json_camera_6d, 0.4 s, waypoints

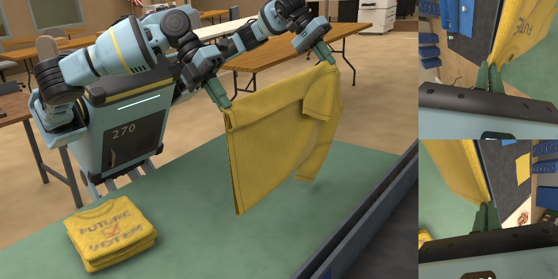R 34 -77 798, 52 84 -15, 44 -41 -80, 4. L 351 -227 1050, 52 84 -14, -44 41 80, 4. Base. Camera 1453, -10 -91 -41
{"right": {"position": [0.034, -0.077, 0.798], "rotation": [0.736, -0.344, 0.583, 0.439, -0.413, -0.798], "gripper": 0.004}, "left": {"position": [0.351, -0.227, 1.050], "rotation": [-0.733, 0.356, -0.579, -0.436, 0.407, 0.803], "gripper": 0.004}, "base": [0.000, 0.000, 0.000]}

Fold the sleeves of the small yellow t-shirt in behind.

{"right": {"position": [0.037, -0.079, 0.794], "rotation": [0.727, -0.348, 0.592, 0.436, -0.433, -0.789], "gripper": 0.004}, "left": {"position": [0.351, -0.229, 1.050], "rotation": [-0.726, 0.359, -0.586, -0.435, 0.421, 0.796], "gripper": 0.004}, "base": [0.000, 0.000, 0.000]}
